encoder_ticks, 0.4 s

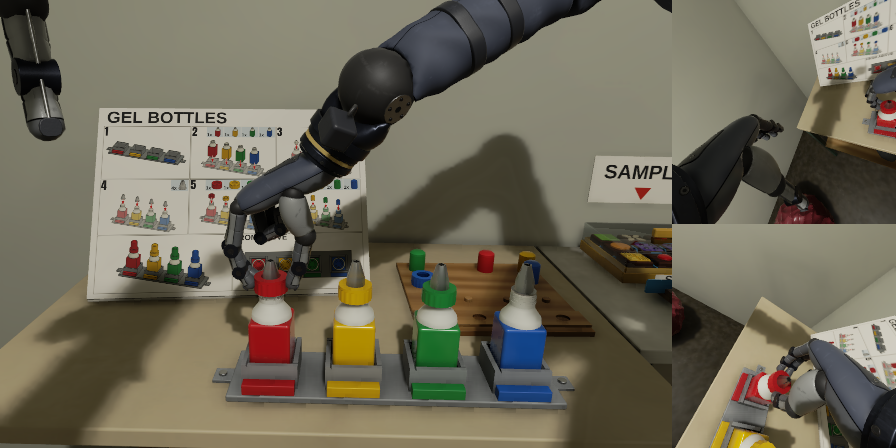R joints 118 19 -128 97 82 -33 55, 584 -16 127, -1 0 -100, 86 51 -1, 28, tips 14 24 124, 23 68 125, 6 67 125, -10 43 56, -22 42 51. L joints 100 53 -67 111 76 -97 53, 523 227 323, 0 0 -100, -100 0 0, 96, tips 15 12 123, 21 -106 124, 4 -106 125, -13 -107 122, -28 -104 102. Torso joints 587. Base. Camera 201 323 351, 62 -72 -31, -75 -66 2
3385,2265,588,3146,2984,1667,2675,28,14,24,124,23,68,125,6,67,125,-10,43,56,-22,42,51,3188,2651,1291,3306,2909,946,2656,96,15,12,123,21,-106,124,4,-106,125,-13,-107,122,-28,-104,102,587,0,0,2048

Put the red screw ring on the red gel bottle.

3343,2178,670,3130,2870,1312,3187,13,17,41,120,23,60,123,6,59,122,-10,43,56,-21,42,51,3188,2650,1291,3305,2909,946,2656,96,15,12,123,21,-106,124,4,-106,125,-13,-107,122,-28,-104,102,587,0,0,2048
